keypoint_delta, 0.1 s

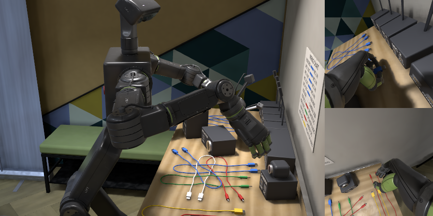R 289 505 1031, 26 84 47, 64 22 -74, 19, tips 15 30 124, 21 64 125, 4 64 125, -12 65 122, -27 67 109. L 413 767 1692, 22 97 -3, -21 2 -98, 4, tips 18 -33 106, 19 -59 109, 6 -45 62, -10 -43 56, -22 -42 51. Base. Camera 794, 0 35 94, 100 0 0

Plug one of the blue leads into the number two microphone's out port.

R500500501497499502503501496t500500500i500500500m500500500r500501500l500500500 L508499498501500506499500497t501489494i502513492m500500501r500500501l501501501 B500500500
